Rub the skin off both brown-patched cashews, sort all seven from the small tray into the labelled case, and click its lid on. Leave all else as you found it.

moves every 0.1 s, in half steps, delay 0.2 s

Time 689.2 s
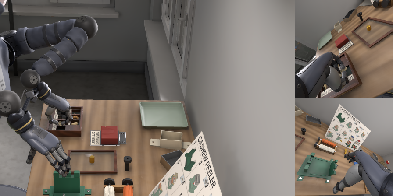C530 R446725529500600500597500477096t515488623i521606624m504606625r487607622l472604602e361725516 L436769646500600500400500493001t518466606i519443608m506456569r490459561l479460555e455689702

hold
hold
hold
hold
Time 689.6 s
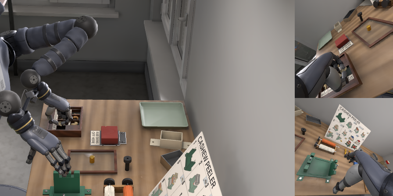C530 R446725529500600500597500477096t515488623i521606624m504606625r487607622l472604602e361725516 L436769646500600500400500493001t518466606i519443608m506456569r490459561l479460555e455689702

hold
hold
hold
hold
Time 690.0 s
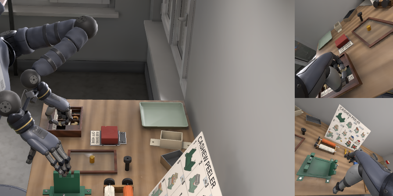C530 R446725529500600500597500477096t515488623i521606624m504606625r487607622l472604602e361725516 L436769646500600500400500493001t518466606i519443608m506456569r490459561l479460555e455689702

hold
hold
hold
hold
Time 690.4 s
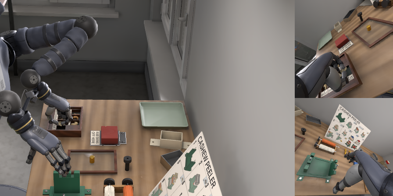C530 R446725529500600500597500477096t515488623i521606624m504606625r487607622l472604602e361725516 L436769646500600500400500493001t518466606i519443608m506456569r490459561l479460555e455689702

hold
hold
hold
hold
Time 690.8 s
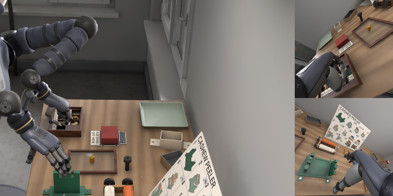C530 R446725529500600500597500477096t515488623i521606624m504606625r487607622l472604602e361725516 L436769646500600500400500493001t518466606i519443608m506456569r490459561l479460555e455689702

hold
hold
hold
hold
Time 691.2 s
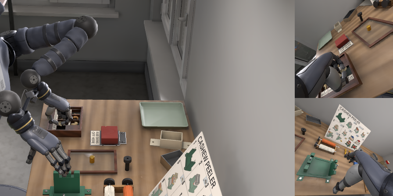C530 R446725529500600500597500477096t515488623i521606624m504606625r487607622l472604602e361725516 L436769646500600500400500493001t518466606i519443608m506456569r490459561l479460555e455689702

hold
hold
hold
hold
